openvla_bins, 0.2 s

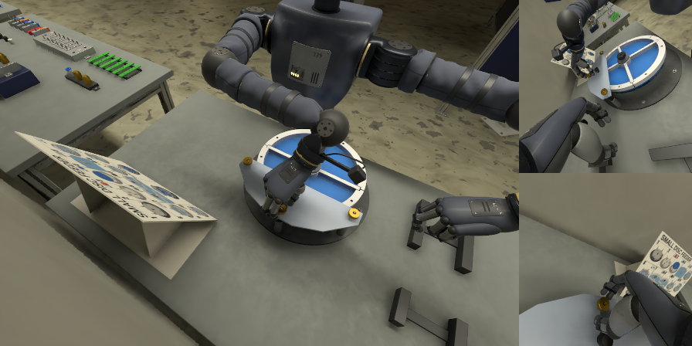R 57 85 575, -1 60 80, -83 44 -34, 36, tips 15 22 124, 23 74 125, 6 72 125, -10 40 62, -21 39 56. L 375 117 506, -1 60 80, 96 22 -15, 36, tips 15 -21 124, 24 -72 126, 6 -72 126, -10 -40 66, -21 -39 59. Base. Camera 641, 1 -60 -80

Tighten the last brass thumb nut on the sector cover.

128 128 129 128 87 73 95 128 128 128 128 127 128 128 128 128 128 128 129 128 128 129 128 128 128 128 128 128 97 128 128 128 128 128 128 128 128 128 128 128 128 128 128 128 128 128 128
